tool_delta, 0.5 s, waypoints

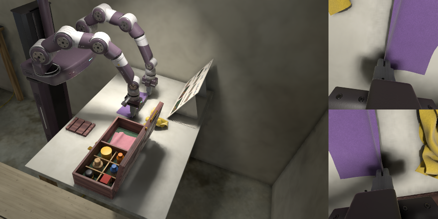R -80 1022 1115, 1 100 0, 94 -1 -35, 2. L 6 1025 1335, 1 100 0, -94 1 35, 2. Base. Camera 1060, 7 66 75, 99 -11 0

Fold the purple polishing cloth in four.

R499500500500500500540 L500500499500500500542 B500500500
